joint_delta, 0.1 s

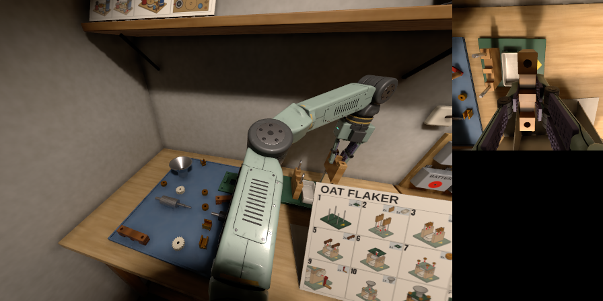R joints 10 114 90 58 70 103 -54, 696 -405 211, 0 0 -100, -27 -96 0, 22. Torso joints 600. Base. Camera 245 1 549, 83 1 -56, 1 -100 0

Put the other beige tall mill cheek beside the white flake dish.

R494493502514503490495495 B500500500
